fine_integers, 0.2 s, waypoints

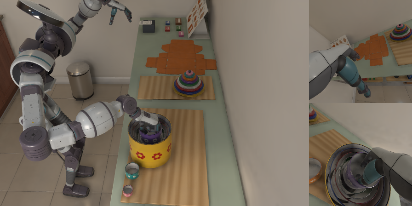R 673 -352 171, -5 0 -100, 100 6 -5, 17, tips 27 41 149, 22 101 155, 8 55 93. L 404 555 370, 0 0 -100, -92 -38 0, 119, tips 21 14 152, 30 -130 154, 6 -130 154. Base. Camera 796 -1473 1373, -6 75 -66, 100 6 -2
67255,-35234,17135,-21276,-22560,551,1658,2657,4086,14896,2183,10114,15500,827,5455,9280,40352,55457,37005,-26090,17440,40,11900,2138,1353,15193,2993,-12960,15360,578,-13011,15448,0,0,0

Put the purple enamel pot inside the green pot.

67159,-35240,14335,-21285,-22561,516,7222,2416,20,14970,2160,13309,14797,905,5448,9305,40351,55467,36999,-26090,17440,41,11900,2136,1353,15193,2994,-12960,15360,578,-13011,15448,4,4,-1
